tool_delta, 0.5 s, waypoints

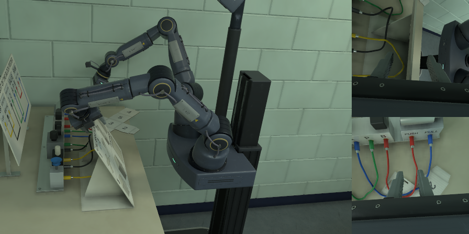R -353 775 1811, -44 89 -11, -25 0 97, 26. L -244 700 1354, 26 71 65, 84 -50 21, 64. Base. Camera 1788, 4 42 91, 99 -10 0

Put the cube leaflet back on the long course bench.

R500500500 L476526418 B500500500
